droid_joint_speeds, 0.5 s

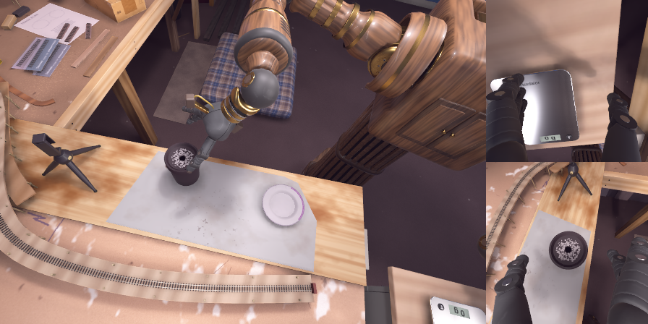R joints -4 104 111 -119 76 -3, 516 -617 199, 35 -54 -77, -84 -54 -1, 126, tips 0 -73 145, 23 97 134, 0 72 146, -23 93 137. L joints 53 0 61 0 -114 90, 698 236 26, 0 0 -100, 0 -100 0, 126, tips 0 76 145, 23 -74 147, 0 -74 147, -23 -74 147. Torso joints 756. Camera 767 -406 696, -47 -12 -88, -43 89 11

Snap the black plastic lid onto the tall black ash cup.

[0.17, -0.03, 0.10, 0.04, 0.17, -0.03, 0.00, 0.000, 0.000, 0.000, 0.000, 0.001, -0.002, 0.000, 0.000, 0.000, 0.000, 0.009, -0.008, 0.00, 0.00, 0.01, 0.00, 0.00, 0.00, 0.00, 0.000, 0.000, 0.000, 0.000, 0.000, 0.000, 0.000, 0.000, 0.000, 0.000, 0.000, 0.000, 0.000]
